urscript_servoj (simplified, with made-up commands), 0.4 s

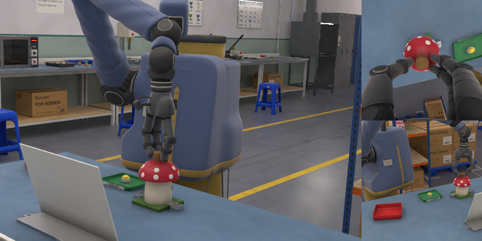R joints 138 -4 -117 99 -51 42 -36, 633 233 957, 0 0 -100, -61 -79 0, 38, tips 0 -31 176, 15 30 178, -15 29 178. Torso joints 459. Camera 1955 883 1309, -90 -40 -17, -41 91 3
servoj([2.4015, -0.0724, -2.0499, 1.7194, -0.8895, 0.7403, -0.6349])
rq_move(191)
set_thumb([0.000, -0.031, 0.176])
set_index([0.015, 0.030, 0.178])
set_middle([-0.015, 0.029, 0.178])
set_torso([0.459])

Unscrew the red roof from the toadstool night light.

servoj([2.3094, -0.0364, -1.9346, 1.7023, -1.0703, 0.6743, 0.1484])
rq_move(190)
